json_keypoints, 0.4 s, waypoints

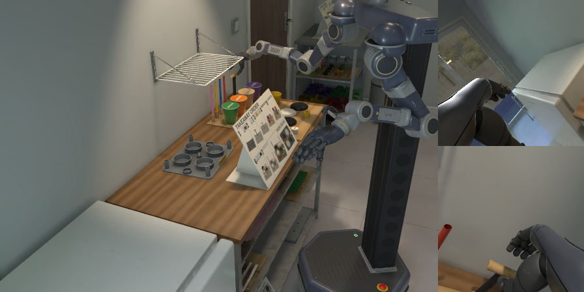R 498 -761 208, 29 -24 -93, 71 -59 37, 44, tips 15 17 124, 21 76 125, 4 76 125, -12 77 122, -28 79 110. L 361 388 287, 43 25 -87, -75 -43 -50, 96, tips 15 12 123, 21 -106 124, 4 -106 125, -13 -107 122, -28 -104 102. Base. Camera 680 1563 1009, -3 -88 -48, -100 6 -5
{"right": {"points": [464.0, -732.2, 319.6, 475.5, -741.8, 196.4, 521.0, -779.6, 220.0], "thumb": [15.2, 17.5, 124.0], "index": [21.0, 76.3, 125.5], "middle": [4.0, 76.1, 124.9], "ring": [-12.4, 77.1, 121.7], "little": [-27.6, 79.2, 109.5]}, "left": {"points": [308.7, 357.3, 390.6, 317.0, 362.6, 257.7, 404.3, 412.4, 315.7], "thumb": [15.0, 12.0, 123.1], "index": [21.1, -105.7, 124.2], "middle": [4.0, -106.2, 125.3], "ring": [-12.5, -106.9, 121.5], "little": [-28.1, -104.4, 102.2]}, "base": [0.0, 0.0, 0.000]}

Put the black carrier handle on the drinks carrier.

{"right": {"points": [470.8, -737.9, 290.5, 482.9, -748.2, 167.4, 528.4, -785.9, 191.5], "thumb": [15.3, 17.3, 124.0], "index": [21.0, 75.8, 125.7], "middle": [4.0, 75.6, 125.2], "ring": [-12.5, 77.0, 121.7], "little": [-27.5, 79.1, 109.5]}, "left": {"points": [308.5, 357.6, 390.5, 317.0, 362.7, 257.6, 404.2, 412.5, 315.6]}, "base": [0.1, -0.1, 0.000]}
